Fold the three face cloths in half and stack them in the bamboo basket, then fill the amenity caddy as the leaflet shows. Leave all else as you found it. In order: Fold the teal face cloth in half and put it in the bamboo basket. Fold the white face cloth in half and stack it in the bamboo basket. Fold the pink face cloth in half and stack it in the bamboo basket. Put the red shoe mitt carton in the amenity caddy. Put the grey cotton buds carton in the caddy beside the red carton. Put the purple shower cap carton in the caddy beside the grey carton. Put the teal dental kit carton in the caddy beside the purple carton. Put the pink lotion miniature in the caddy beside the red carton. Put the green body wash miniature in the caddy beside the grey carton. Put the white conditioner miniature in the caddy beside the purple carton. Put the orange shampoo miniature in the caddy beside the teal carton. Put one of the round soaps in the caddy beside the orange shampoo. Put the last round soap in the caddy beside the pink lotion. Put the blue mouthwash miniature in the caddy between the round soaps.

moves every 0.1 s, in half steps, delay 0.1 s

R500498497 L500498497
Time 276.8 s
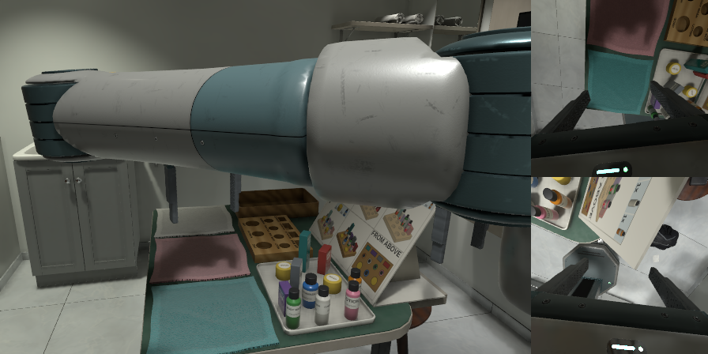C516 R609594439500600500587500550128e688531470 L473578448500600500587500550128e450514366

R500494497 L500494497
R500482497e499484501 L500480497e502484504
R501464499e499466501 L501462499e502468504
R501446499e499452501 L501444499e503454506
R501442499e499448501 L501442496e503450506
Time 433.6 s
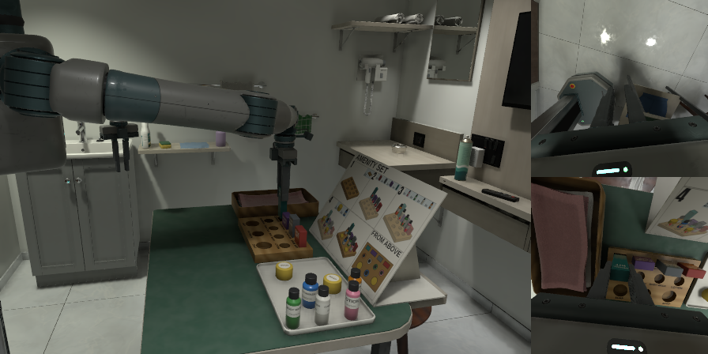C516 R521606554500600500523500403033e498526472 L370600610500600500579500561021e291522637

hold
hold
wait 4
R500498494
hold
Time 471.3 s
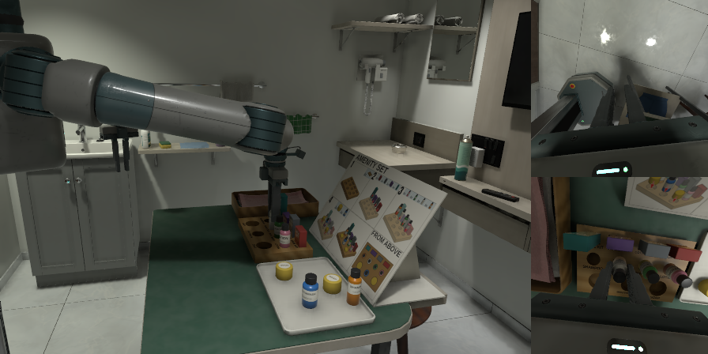C516 R514616535500600500523500403029e501531452 L370600610500600500579500561021e291522637

R500514497
R499514499
R499512499
R497508497
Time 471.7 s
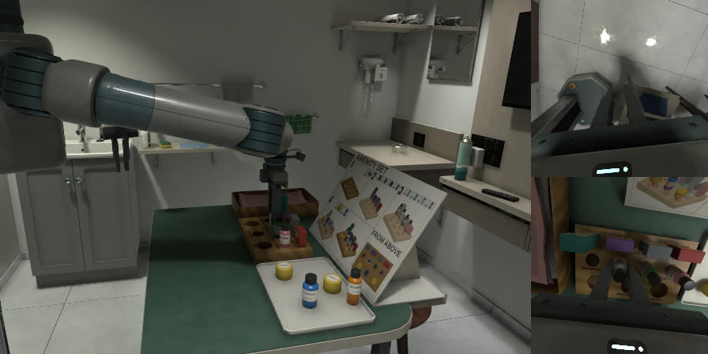C516 R514618535500600500523500403029e501532452 L370600610500600500579500561021e291522637

R498504496
hold
hold
R500500497499500501515
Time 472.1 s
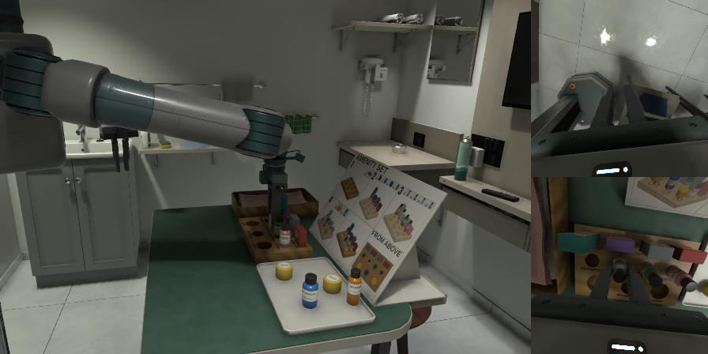C516 R513619535500600500523500403029e501533452 L370600610500600500579500561021e291522637

hold
R500498497
hold
hold
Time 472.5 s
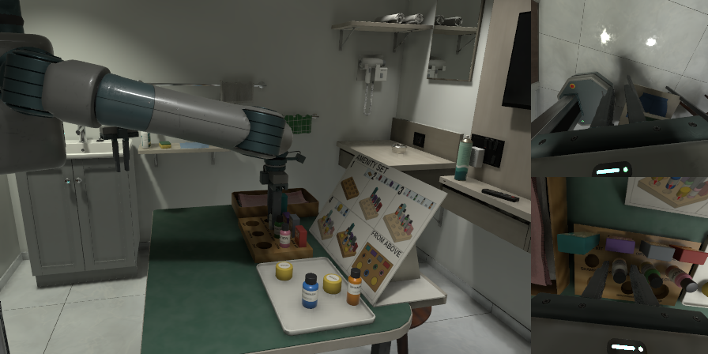C516 R514619535499600500523500403044e501533452 L371600610500600500579500561021e291522637

hold
hold
R499482499
R499462499e504476498
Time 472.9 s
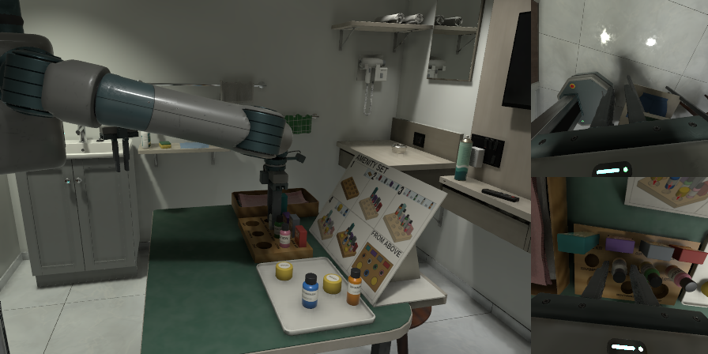C516 R514618534500600500523500403044e501532452 L370600610500600500579500561021e291522637

R500434497e507464496
R501420490e510452490
R507424460e510458460
R518440423500500500500
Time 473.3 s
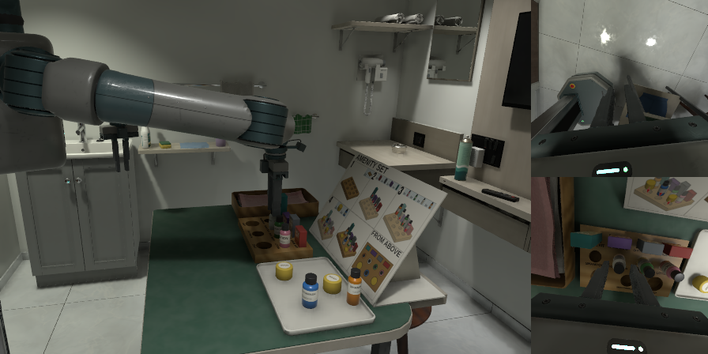C516 R514607533500600500523500403044e502525449 L370600610500600499579500561021e291522637

R528464394
R533484380
R539494380
R545498383
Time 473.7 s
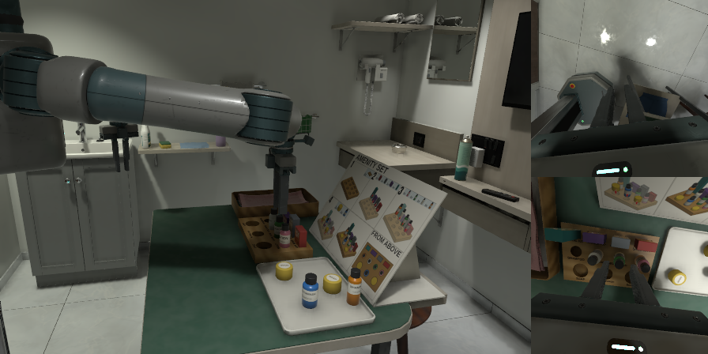C516 R519602514500600500523500403044e503523431 L371600610500600500579500561021e291522637

R549500387e490490414
R553500388e488488417
R556500388e487486424
R558500389
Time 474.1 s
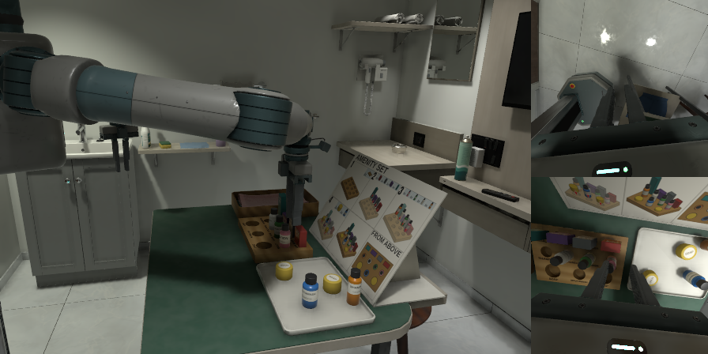C516 R528602495500600500523500403044e501521415 L370600610500600500579500561021e291522637

R560500389
R561500392
R561500392
R561500392
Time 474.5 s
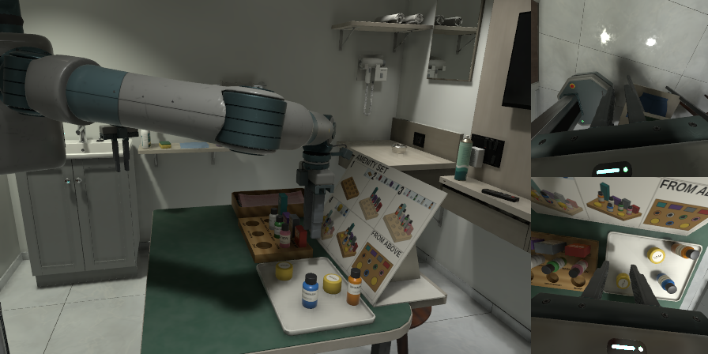C516 R539603476499600500523500403044e497520403 L371600610500600500579500561021e291522637

R560500389
R559500391
R556502391e485494464
R554506394e488494472
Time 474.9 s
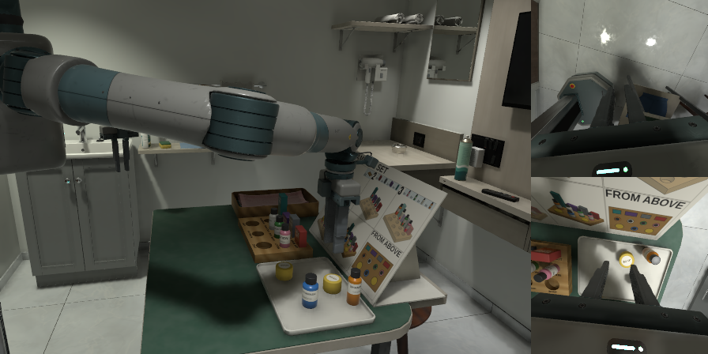C516 R549603458499600500523500403044e494520395 L371600609500600500579500561021e291522637

R547524410
R535546431
R519564460
R508570483
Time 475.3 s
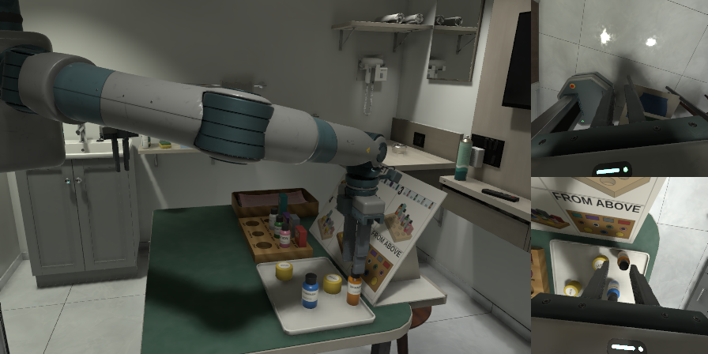C516 R556610444499600500523500403044e492521392 L371600609500600500579500561021e291521637

R501560496
R499546499
R499526499
hold
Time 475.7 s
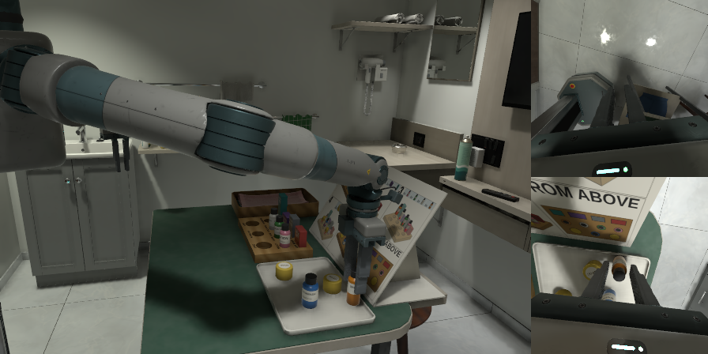C516 R557619444499600500523500403044e493525394 L371600610500600500579500561021e291521637

hold
R497498500
R497498500
hold
hold
R497498500
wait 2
R497498500500500500496
hold
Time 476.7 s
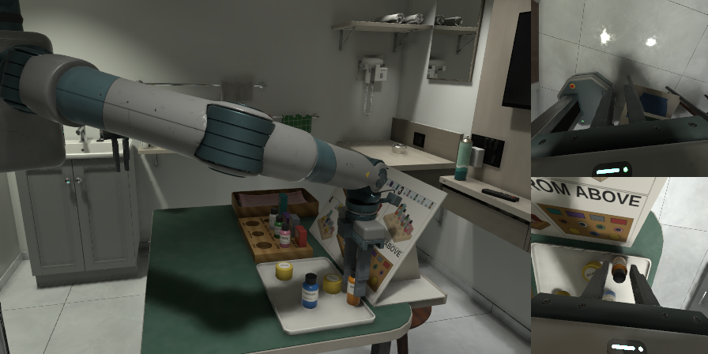C516 R557620444500600500523500403044e493525394 L371600609500600500579500561021e291521637

hold
R497496500500500500496
hold
R499496499500500500496
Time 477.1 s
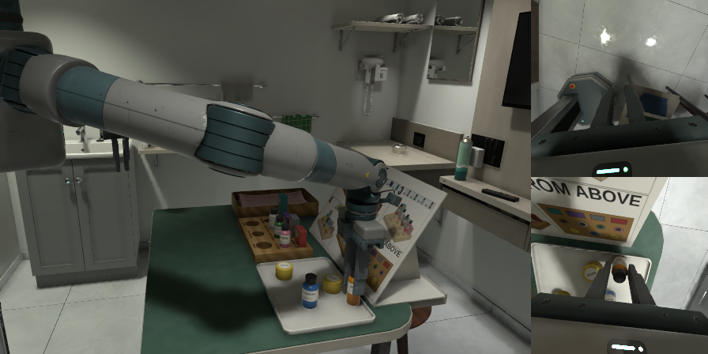C516 R557620444500600500523500403036e493525394 L371600609500600500579500561021e291521637

R499498499
R499498499501500499496
hold
R499498499500500500496
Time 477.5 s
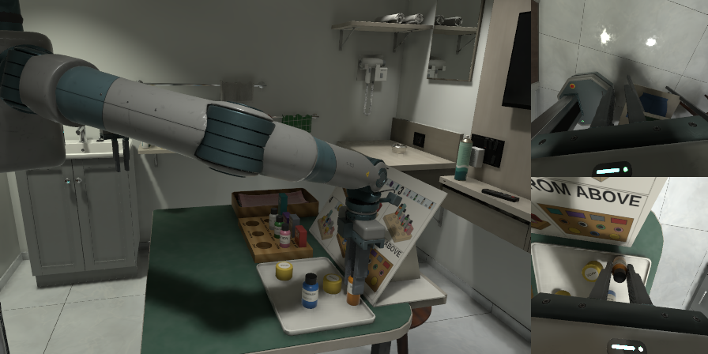C516 R557619444500600500523500403029e492525394 L371600609500600500579500561021e291521637

hold
hold
hold
hold
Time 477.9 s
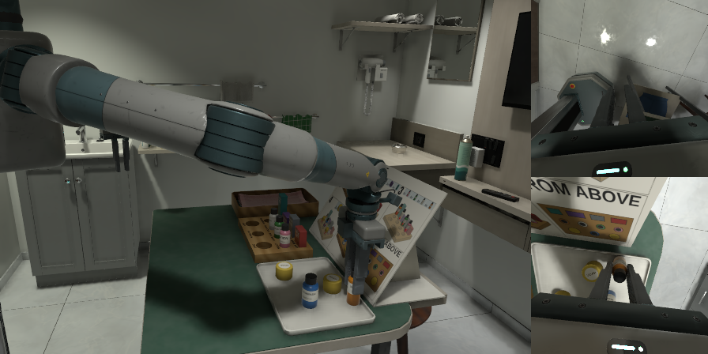C516 R557619444499600500523500403029e493525394 L371600610500600500579500561021e291521637

R497484500
R496470502
R490450507
R478440515
R460444534e498472487
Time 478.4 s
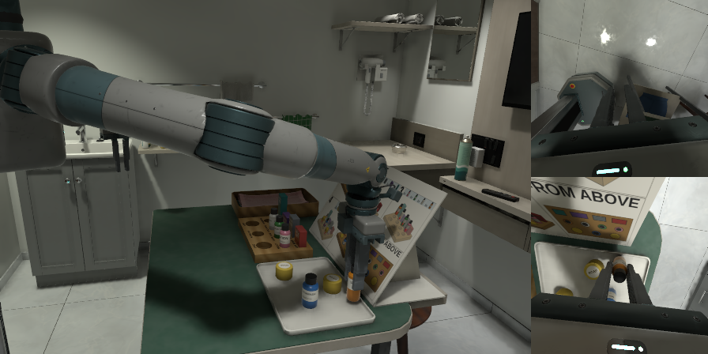C516 R556614445500600500523500403029e492523392 L371600609500600500579500561021e291521637

R441458551
R427476563
R421488566
R417496565
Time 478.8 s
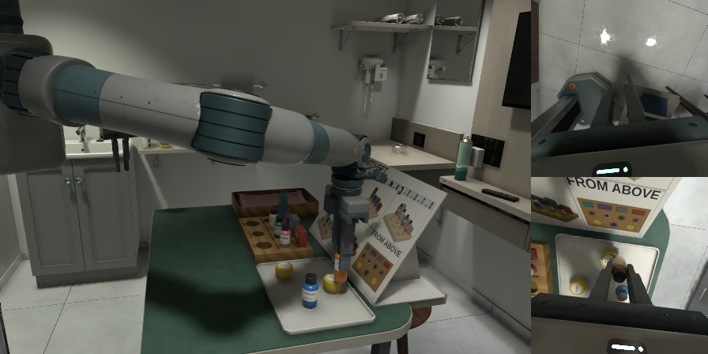C516 R546608453500600500523500403029e492520391 L371600609500600500579500561021e291522637

R414498562
R413498561
R413496561
R415498560e509502520
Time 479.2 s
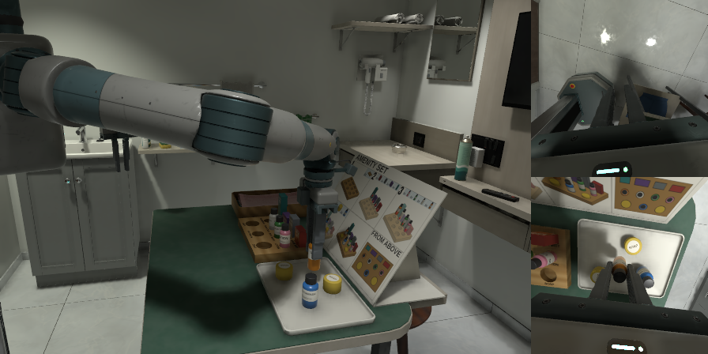C516 R532608464500600500523500403029e492521392 L371600609500600500579500561021e291522637

R418498563e514500529
R424498569
R430498577
R439498582
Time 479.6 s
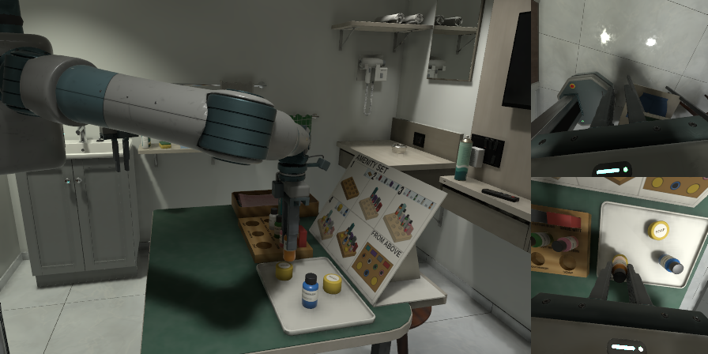C516 R519608476500600500523500403029e495522397 L371600610500600500579500561021e291522637

R447498588
R455498592
R460500595
R465502596e522510593
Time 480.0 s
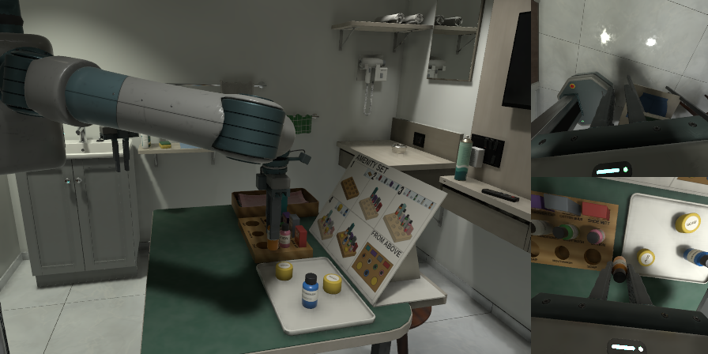C516 R510608491500600500523500403029e499524410 L371600610500600500579500561021e291522637

R467502596
R470500598
R473500598
R477500600
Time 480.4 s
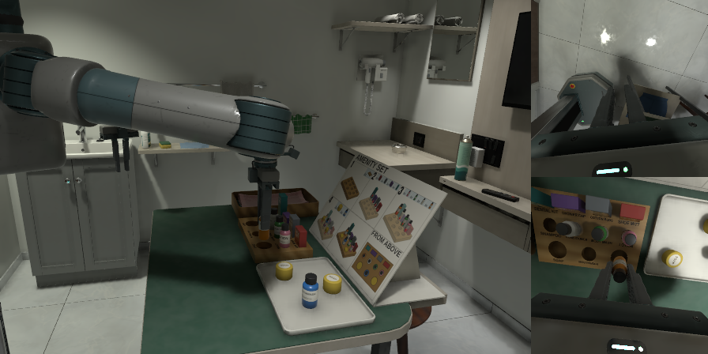C516 R504608508499600499523500403029e502526427 L371600610500600500579500561021e291522637

R479500601
R482498601e500506602
R483498600e496506603
R486498599e493500601
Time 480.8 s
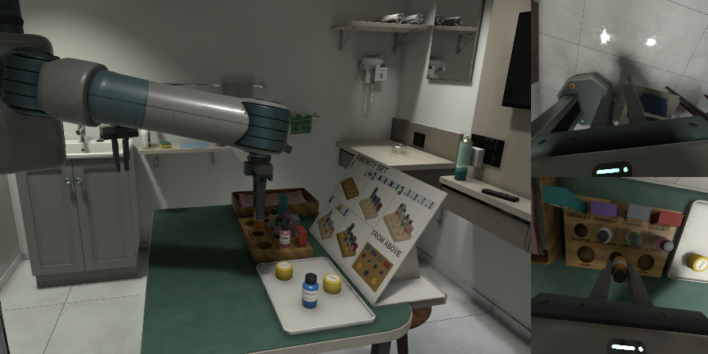C516 R501609526499600499523500403029e502528444 L371600610500600500579500561021e291522637

R493500598e487508601
R517502587e486506591
R540504574e484508578
R555508555e485508563
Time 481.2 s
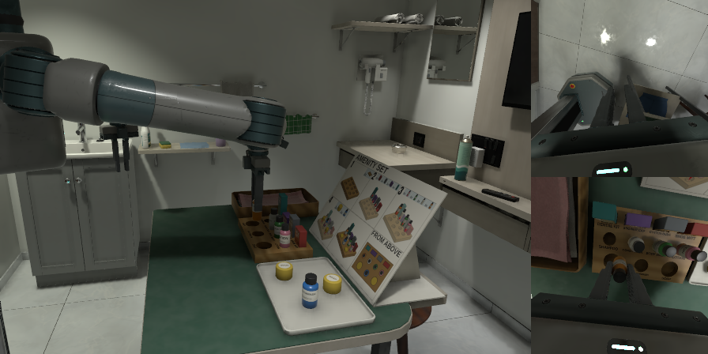C516 R502609543499600499523499403029e500528460 L370600610500600500579500561021e291522637

R553512539e487506548
R536520520
R517524508
R503518500
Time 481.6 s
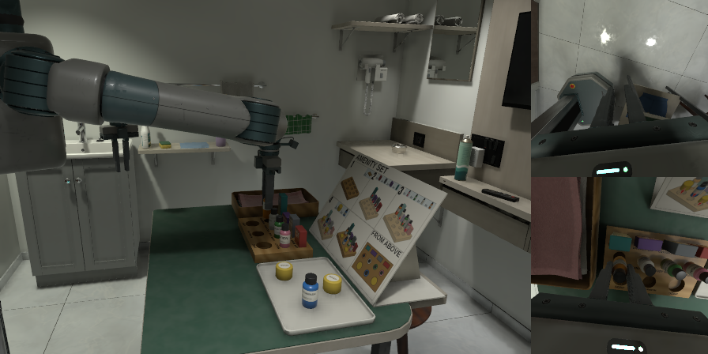C516 R510612550499600500523500403029e499530466 L370600610500600500579500561021e291522637

R500508497
R500500497501500499500
hold
hold
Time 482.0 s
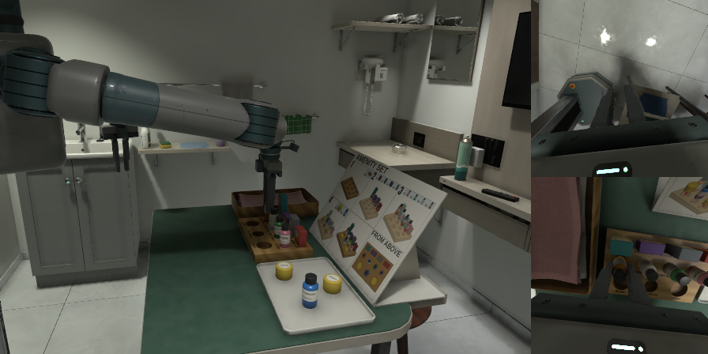C516 R510614550500600500523500403029e498531466 L370600610500600500579500561021e291522637

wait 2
R500498494
hold
R501498496
hold
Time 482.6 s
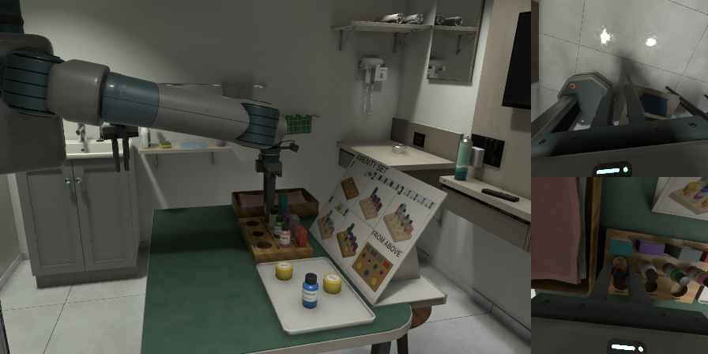C516 R510614550500600500523500403029e498531466 L370600610500600500579500561021e291522637

hold
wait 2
R497500497
R497502497
R497504497
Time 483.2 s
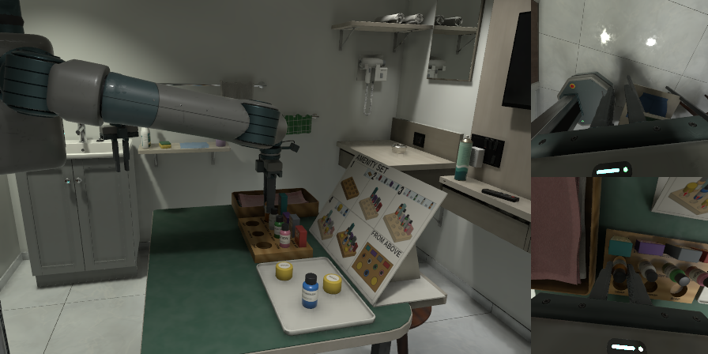C516 R510614550500600500523500403029e498531466 L370600610500600500579500561021e291522637

R500506497
R500506497
R500506497
hold
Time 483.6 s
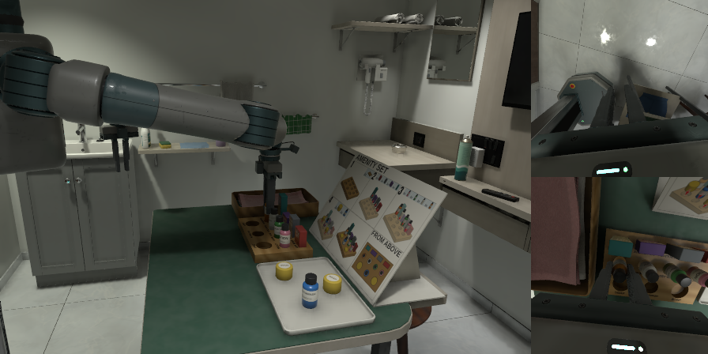C516 R510615550500600500523500403029e498531466 L370600610500600500579500561021e291522637

hold
hold
R497504497
R498510496
R500514497
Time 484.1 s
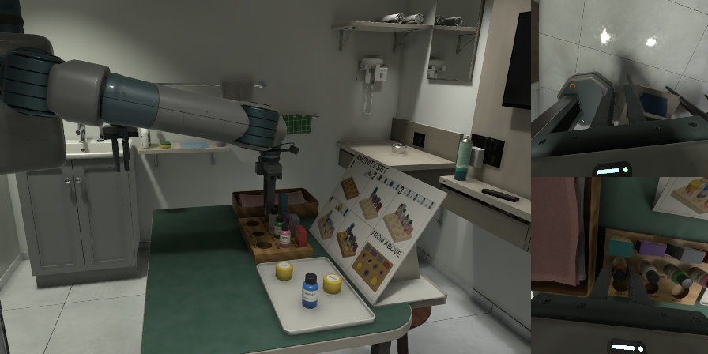C516 R510616550500600500523500403029e498532466 L370600610500600500579500561021e291522637

R500514497
R499510499
R500508497
hold
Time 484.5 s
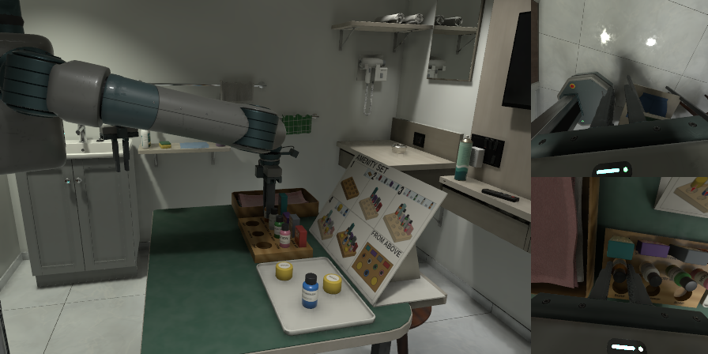C516 R510619550500600500523500403029e498533467 L370600610500600500579500561021e291522637

hold
hold
R500502497500500500515
R500500497
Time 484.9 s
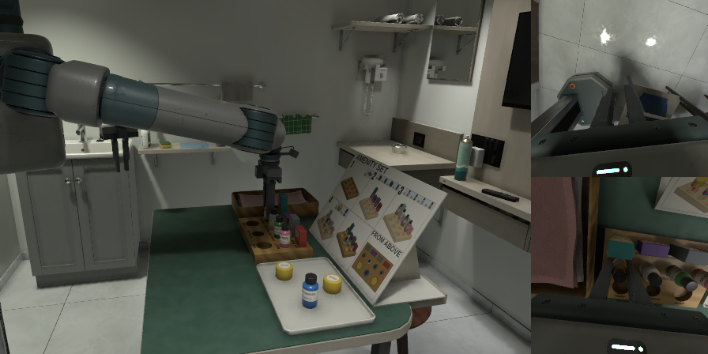C516 R510619550500600500523500403035e498534467 L370600610500600500579500561021e291522637

hold
hold
hold
hold
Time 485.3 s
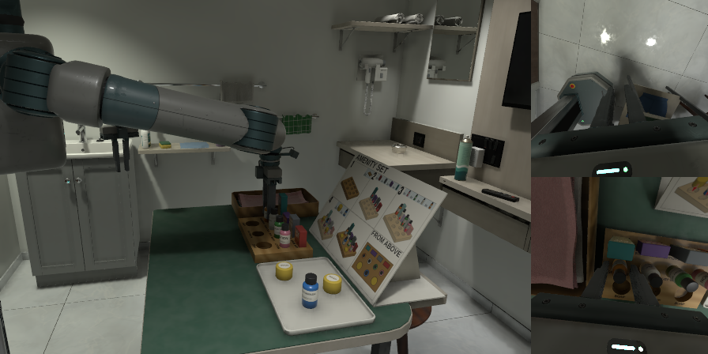C516 R510619550500600500523500403044e498534467 L370600610500600500579500561021e291522637

hold
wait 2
R500480497500500500513
R500462497
R500434497
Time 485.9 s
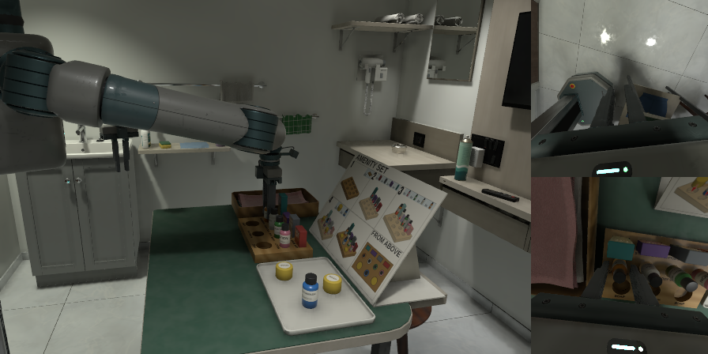C516 R510618550500600500523500403057e498532466 L370600610500600500579500561021e291522637

R493422490
R473428464e516460463
R456446433e519468433
R460470402
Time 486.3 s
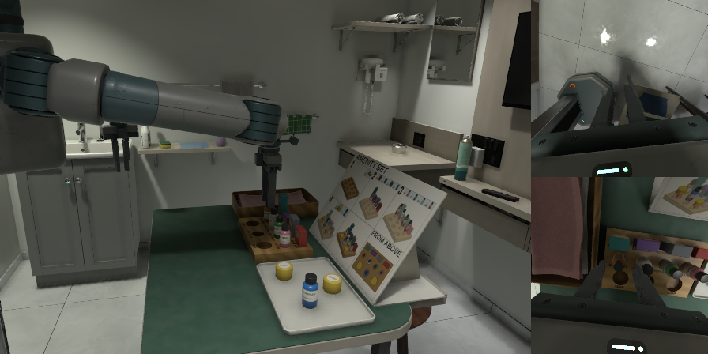C516 R508606547500600500523500403057e501526460 L370600610500600499579500561021e291522637

R476484386
R498498377
R508504375
R516508375
